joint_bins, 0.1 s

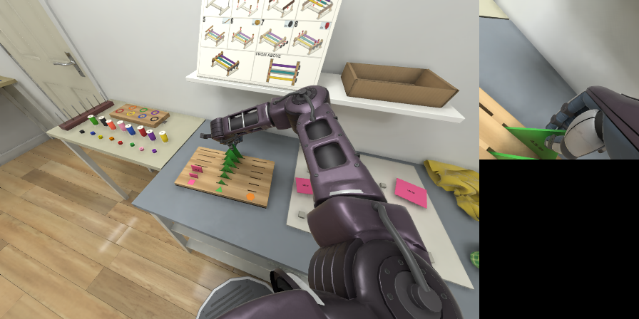R joints 99 36 -125 86 -124 72 -73, 597 -259 80, 1 -10 -99, 71 -70 8, 1, tips 13 30 105, 20 43 105, 5 43 105, -8 35 51, -18 34 46. Torso joints 636. Base. Head -28 47. Camera 122 -40 557, 60 -32 -73, -47 -88 0

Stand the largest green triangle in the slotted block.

128 128 128 128 128 128 128 24 128 126 128 128 129 128 128 130 128 128 128 128 128 128 128 128 128 128 128 128 128
